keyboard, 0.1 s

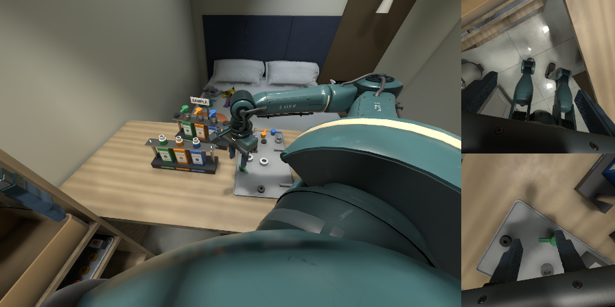R 26 401 372, -2 100 1, -68 -2 74, 46. L -295 216 55, 0 100 0, 71 0 71, 110. Base. Head -45 45. Camera 546, 0 71 71, 100 0 0

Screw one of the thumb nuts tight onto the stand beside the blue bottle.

R> d21 f11 s8 q4
